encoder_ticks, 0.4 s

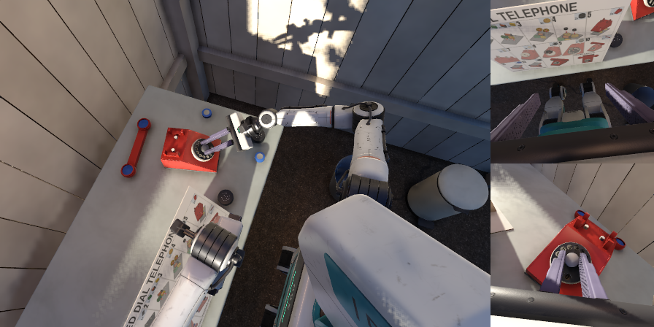R joints -10 67 -10 97 118 -22 -79, 522 -373 88, 75 45 -48, 61 -75 25, 27. L joints 111 8 -83 106 -67 94 -80, 301 -33 318, 0 0 -100, 0 -100 0, 128. Torso joints 390. Base. Camera 235 -9 1058, 13 -34 -93, -94 -33 -1
1930,2808,1931,3148,3385,1795,1155,27,3314,2139,1107,3256,1288,3112,1140,128,390,0,0,2048

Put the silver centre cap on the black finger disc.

1980,2785,1888,3121,3361,1789,1162,0,3312,2139,1106,3249,1287,3114,1134,128,389,0,0,2048
